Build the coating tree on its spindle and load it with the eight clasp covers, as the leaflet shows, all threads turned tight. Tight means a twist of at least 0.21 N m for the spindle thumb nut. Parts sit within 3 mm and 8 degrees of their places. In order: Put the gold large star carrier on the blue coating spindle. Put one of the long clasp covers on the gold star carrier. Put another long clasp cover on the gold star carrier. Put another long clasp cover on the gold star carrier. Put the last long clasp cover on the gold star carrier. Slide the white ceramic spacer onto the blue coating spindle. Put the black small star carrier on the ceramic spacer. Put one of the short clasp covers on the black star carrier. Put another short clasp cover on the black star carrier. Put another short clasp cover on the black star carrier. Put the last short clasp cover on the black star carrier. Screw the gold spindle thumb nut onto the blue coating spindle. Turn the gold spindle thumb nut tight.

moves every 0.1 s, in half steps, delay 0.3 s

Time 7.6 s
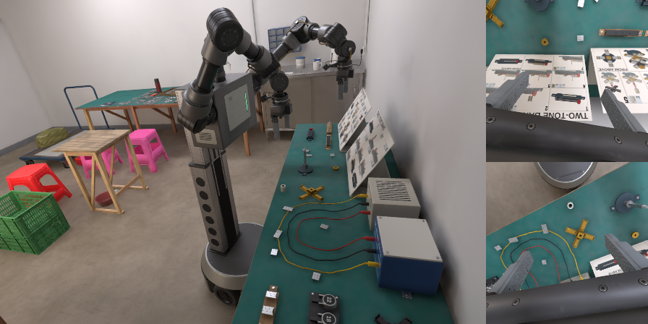C528 R521621524500600500547500588110e478513492 L604608589500600500547500588110e566531639

hold
R500496500 L500496500
R500486500e500486500 L500484500e500486500
R500470500e502470501 L500470500e500470500
R500458500e500458500 L498458499e500458500
R497450501e496454500 L497448501e496454498
R497450501e494454499 L498448499e496454498
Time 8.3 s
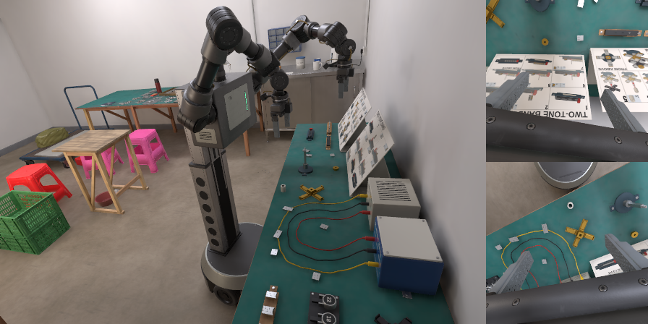C528 R521617524500600500547500588110e478510492 L604605589500600500547500588110e566528639

R500456500e498458499 L500456500e498458499
R501460498e500460500 L500462500e500460500
R501460498e500460500 L500460500e500460500
R500460500e500460500 L500460500e500460500
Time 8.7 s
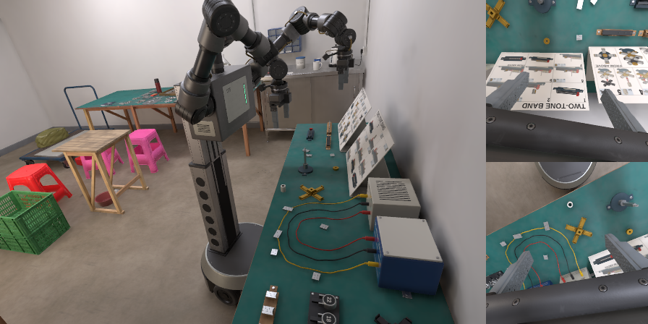C528 R520607524500600500547500588110e477500492 L604594589500600500547500588110e565519638

R499458502e500460500 L500458500e500460500
R499460502e502460501 L500460500e502460501
R500458500e500458500 L498458499e500458500
R498460499e500458500 L500460500e500460500
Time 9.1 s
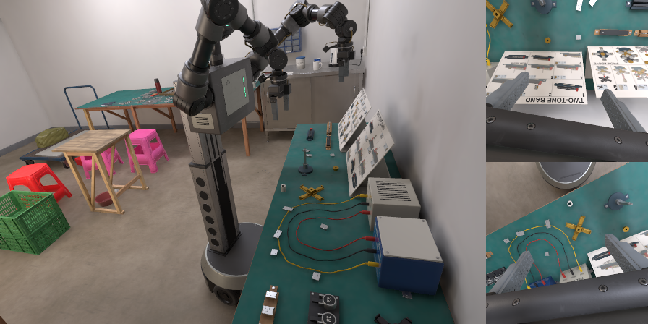C528 R521598524500600500547500588110e477492492 L604586589500600500547500588110e565510638

R500466500e504462500 L500466500e502462501
R500478500e509470500 L500478500e505470503
R500490500e507484499 L500490500
hold
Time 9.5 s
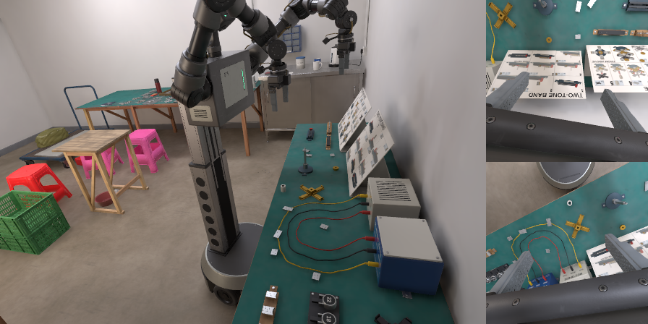C528 R521590524500600500547500588110e477483492 L604577589500600500547500588110e565501639

hold
hold
hold
R490500476500506500500e494510465 L487516486500502500460
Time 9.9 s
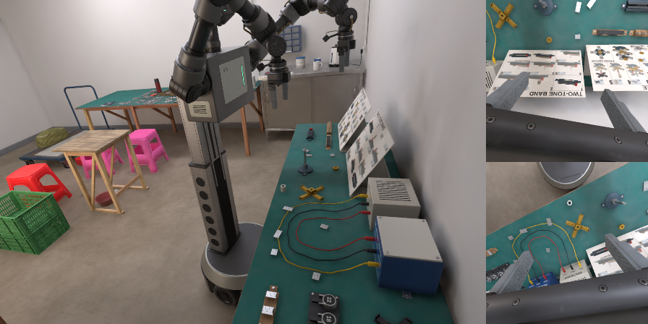C528 R521589524500600500547500588110e478481492 L604576589500600500547500588110e566499639

R481500451500516500500e483514439 L475536471500508500460
R472500424500538500500e469520418 L464556452500520500460
R467500408500558500500e457526407 L456568438501534498460
R462500401500568500500e450536399 L449576434500548500460
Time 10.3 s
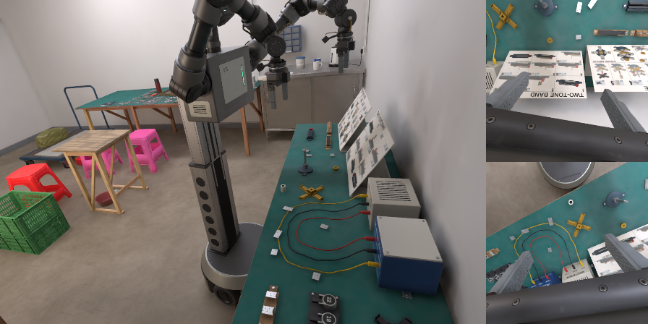C528 R519589520500600500552500586110e476483485 L601580587500600500549500587097e567501638

R460500400500570500500e441534406 L447576433500556500472
R461500402500570500500e438538413 L448576436500558500500
R463500403500570500500e436548416 L447578438499556502500
R464500402499570502500e434550424 L449578439497556501500
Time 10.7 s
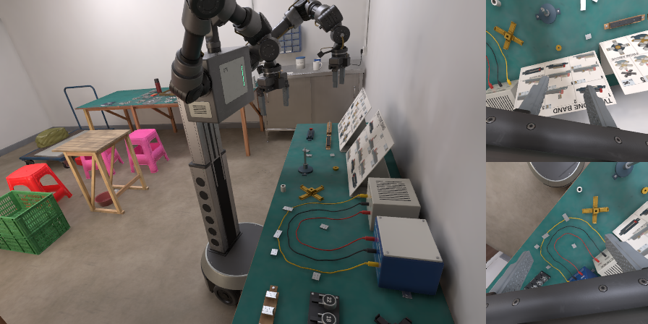C528 R511589499500600501585500553110e466489465 L591596573500600501574499567040e571507629

R464500402499570502500 L450578437498558499500
R465500409497564501500 L450576437500558500500
R468498420497554501500 L448576436500558500500
R475498437497534501500 L448578436500556500500
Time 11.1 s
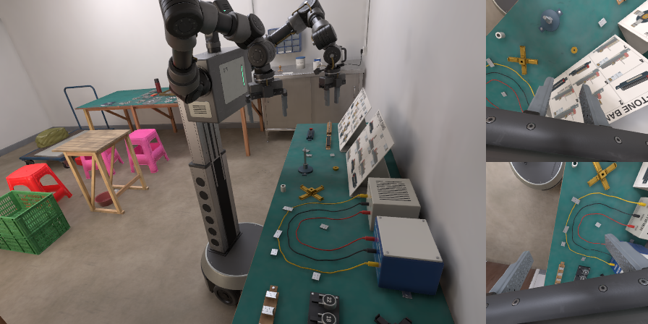C528 R503589478500600501600500504110e451499448 L580613559500600500596500530041e573515615

R483498455498518499500 L449578439498556499500e486546416
R493498478 L451578438497558501500e487556423
R499500493 L450578437499558502500e487568427
L450578437500556500500
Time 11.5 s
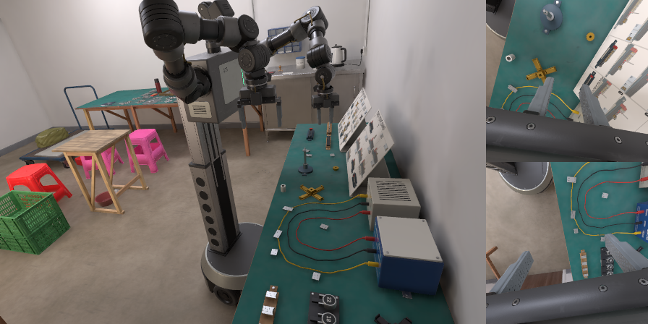C528 R498589464500600500597500476110e441504443 L569630545500600501599500487041e572525597

L451578438498556499500e472568429
R499498502 L450582440498558499500e473582436
L453586443498558499500e474594446
L462594453498554499500e476604456
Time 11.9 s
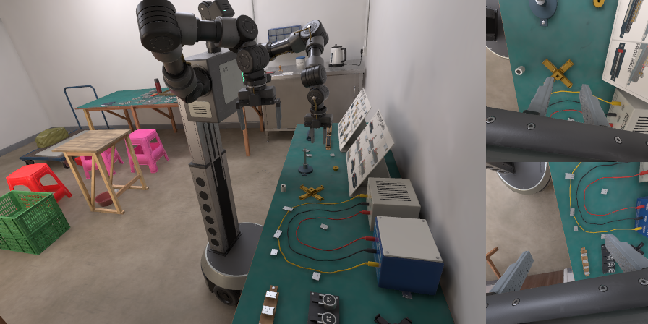C528 R498589463500600500597499475110e440504442 L558647532500600500585500447041e567539580

L473598465500546500500e476612469
L483600477500532500500e476612481
L489596487498518499500e478602491
L496576495e484582501
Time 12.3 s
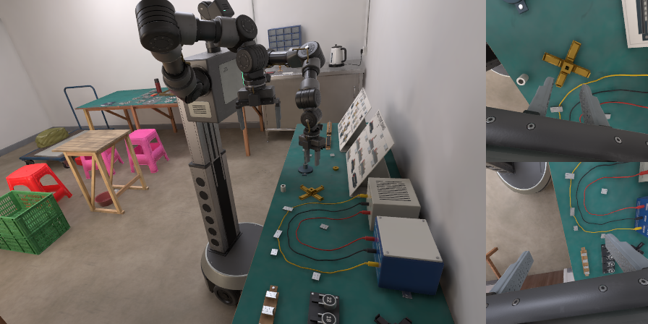C528 R497589463501600500597499475110e440504443 L550667521500600500558501418041e561561570

L498556499e487558502
L502530501
hold
hold
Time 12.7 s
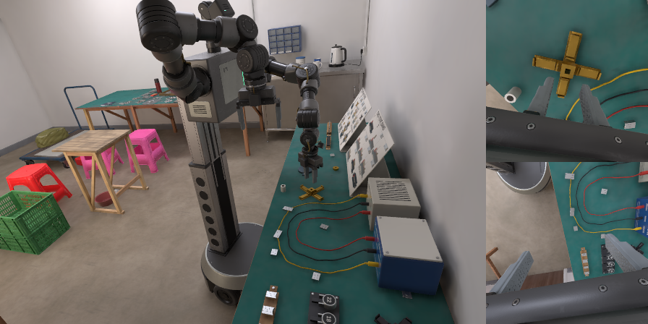C528 R498589463501600500597499475110e440504443 L548683519500600500551500414041e557579569

hold
hold
L504516502
L505534503
L503540504e487544502
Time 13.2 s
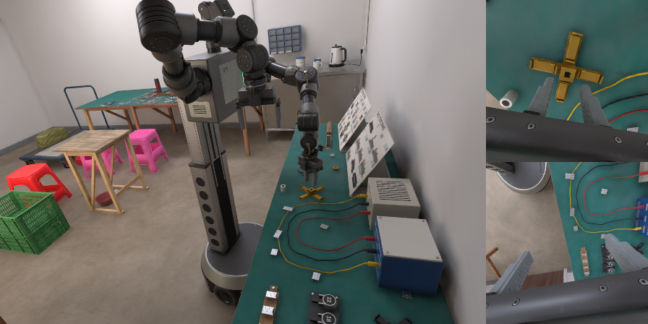C528 R498589463501600500597499475110e440504443 L548685519500600500551500414041e557580569

L501538503e487550507
L501532503e488542505
L500524500501502498500e487524500
L500512500e492512498
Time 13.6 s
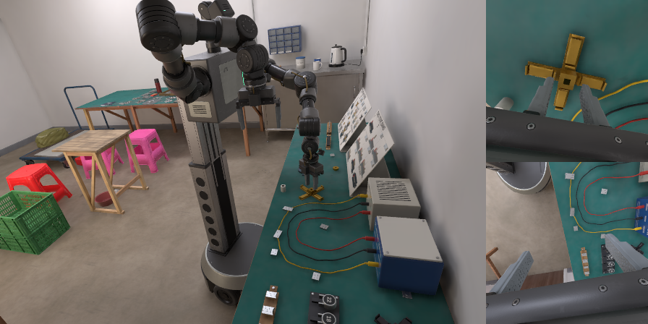C528 R498589463501600500597499475110e440504442 L549692520500600500551500414041e554588570

L500504500500500500500
hold
hold
L499500502500500500460
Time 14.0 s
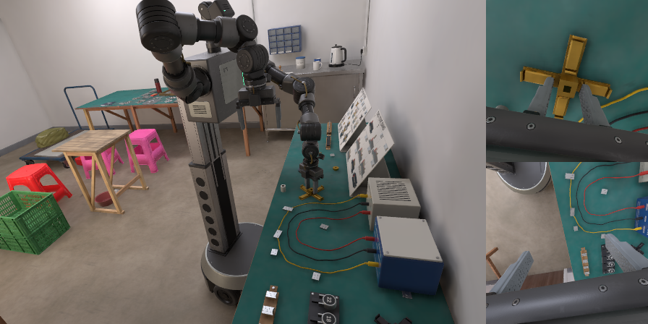C528 R497589463501600500597499475110e440504443 L549696520500600500550500414041e553592570

hold
hold
hold
hold
hold
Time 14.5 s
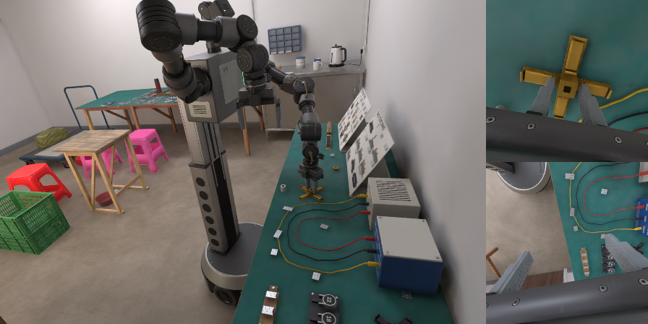C528 R498589463501600500597499475110e440504443 L549696520500600500550500414026e553592570

L500496500
L500480500
L500456500
L500426500498506499500
L501404503497514501500
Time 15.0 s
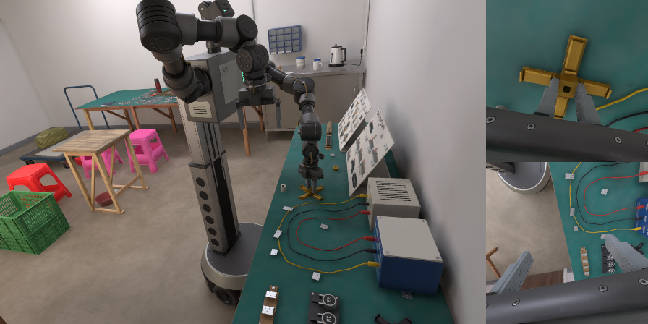C528 R498589463501600500597499475110e440504443 L549695520500600500550500414026e553591570

L502396513500524500500
L501396523502532501500
L501402541502536501500e542420531
L503414558500538500500e547422548
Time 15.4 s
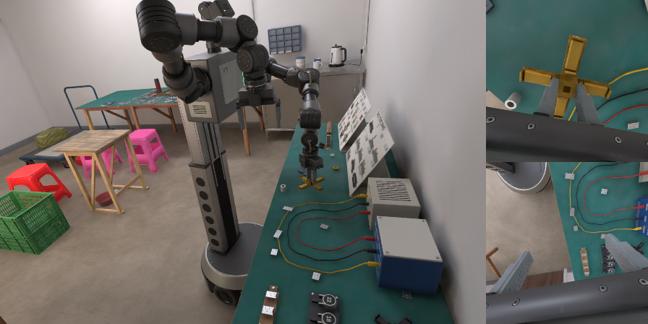C528 R498589463501600500597499475110e440504443 L549677521501600499542499409026e561578573

L504432577500538500500
L505450593502536501500
L507470603502536501500
L506486605502538501500
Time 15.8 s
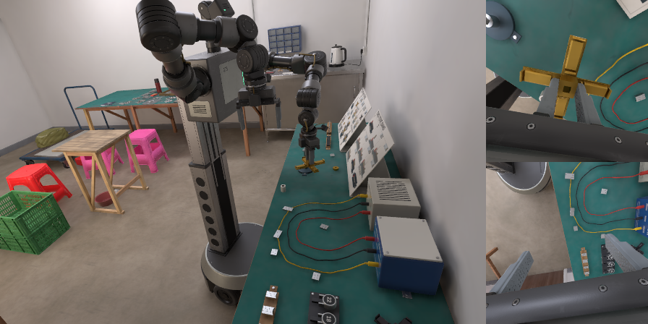C528 R497589463501600500597500475110e440504442 L550659532501600499516499401026e571563583

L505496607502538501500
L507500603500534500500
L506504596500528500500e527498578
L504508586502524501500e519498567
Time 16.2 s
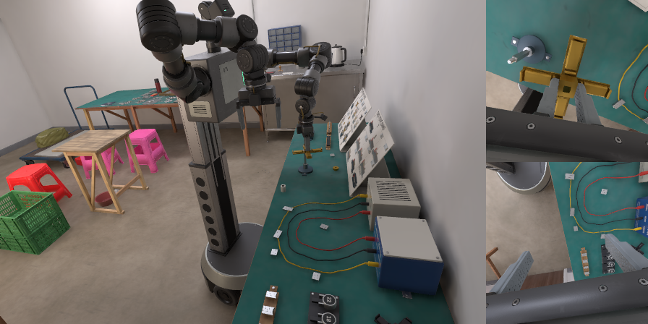C528 R498589463501600500597499475110e440504442 L551655554500600500488500401026e580559600

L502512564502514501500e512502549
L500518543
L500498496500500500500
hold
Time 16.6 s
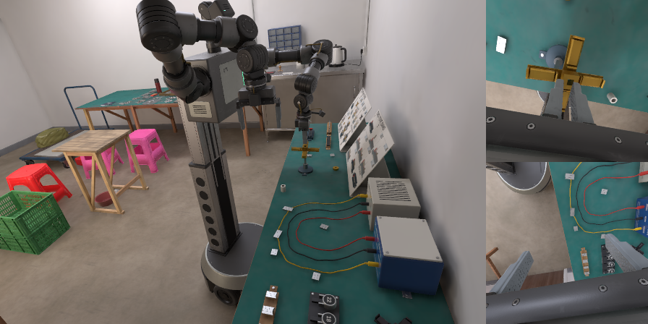C528 R498589464501600500597499475110e440504443 L552657572500600499471499404000e584559615

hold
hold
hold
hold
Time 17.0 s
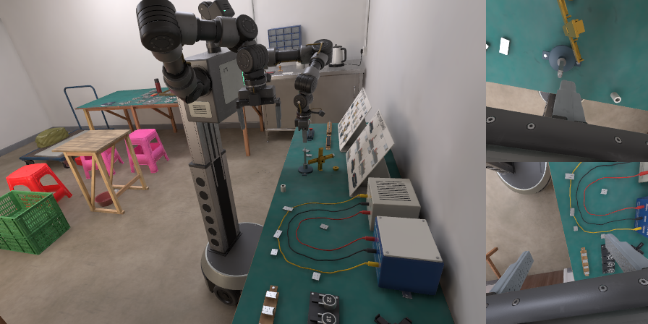C528 R498589463501600500597499475110e440504443 L552657571500600499471500404000e584559614

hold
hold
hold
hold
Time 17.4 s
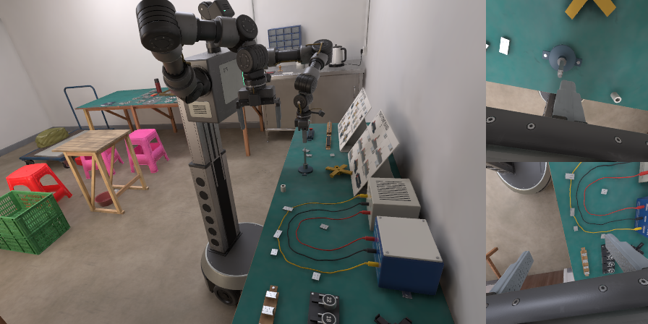C528 R498589464501600500597499475110e440504443 L552657572500600499471499404000e584559614

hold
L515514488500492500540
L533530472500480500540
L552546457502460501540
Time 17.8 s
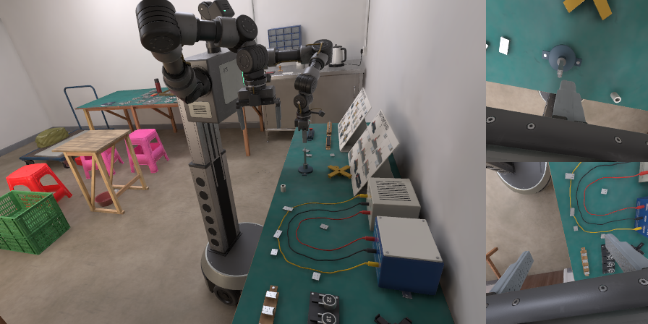C528 R498589463501600500597499475110e440504443 L552657571500600499471500404000e584559614

L565558446500442500539
L570564440500432500500
L570566440500432500500
L567564445499436497500
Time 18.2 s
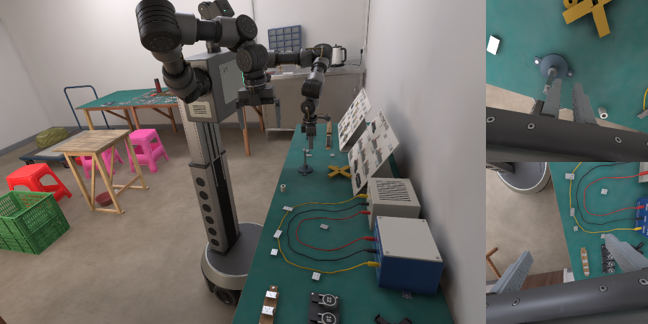C528 R498589463501600500597499475110e440504443 L562666563500600500498500400032e583566611

L559560452499442497500
L545550463498462499500
L530538473498482499500
L515520488
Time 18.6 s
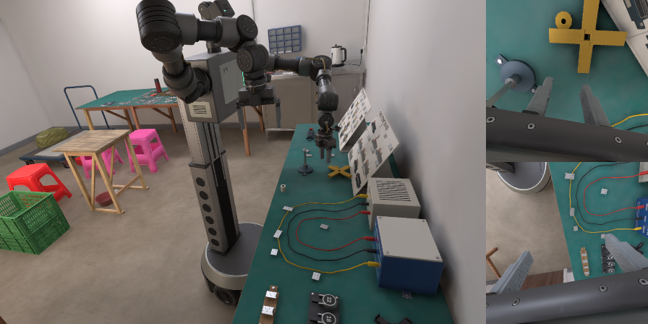C528 R498589463501600500597499475110e440504443 L576680551499600501544501410042e579578603

L504508497
L500500500
hold
hold
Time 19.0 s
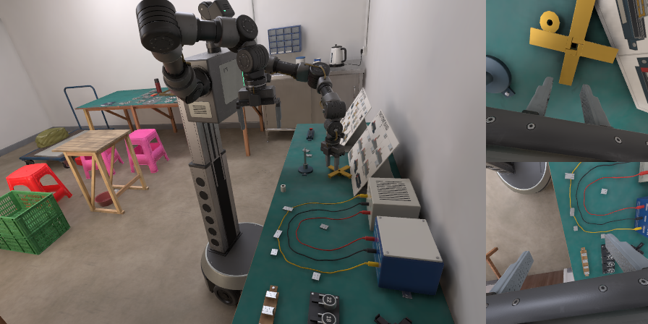C528 R498589463501600500597499475110e440504443 L580685548499600500551500414042e576582599

hold
L504520502
L507538504500498500500e490520493
L504546505e488526489
L505544503
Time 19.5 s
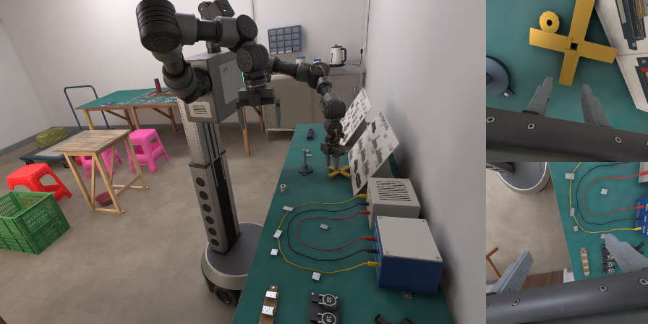C528 R498589463501600500597499475110e440504443 L581685548500600500551500414042e576583599

L502538501
L500528500499500497500
L499514502
hold
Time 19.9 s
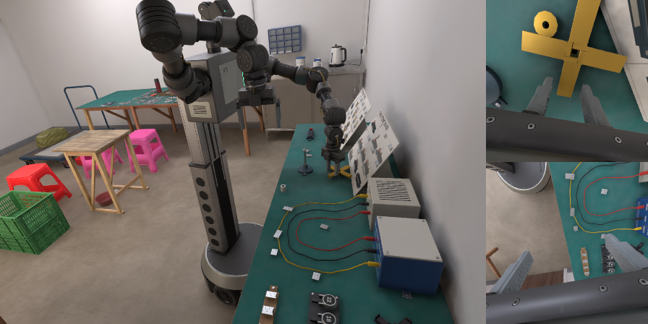C528 R498589463501600500597499475110e440504443 L582695549500600500552500414042e573589596

hold
hold
R500500500500500500460 L500500500500500500460
R500500500500500500460 L500500500500500500460
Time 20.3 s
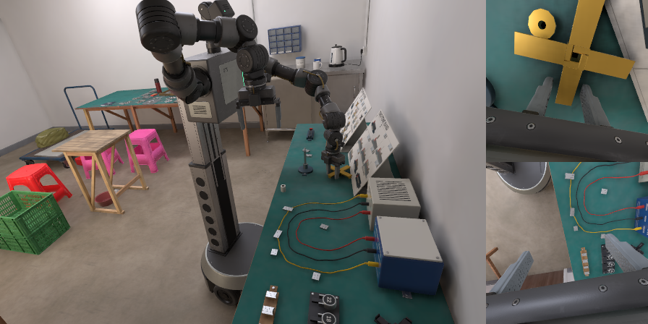C528 R498589463501600500597499475110e440504443 L581698549501600500552499414042e573590597

R500500500500500500460 L500500500500500500460
R499500502500500500460 L500500500500500500460
R499500502500500500460
R500500500500500500469
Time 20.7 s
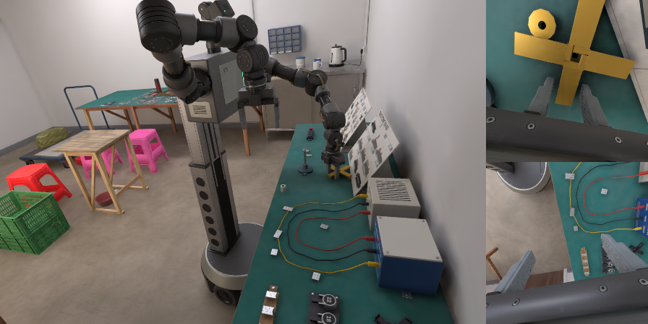C528 R498589463501600500597499475088e440504443 L582698549501600500552499414025e573590597

hold
hold
R506504510503500499500 L500486500
R515514526505500498500 L500466500
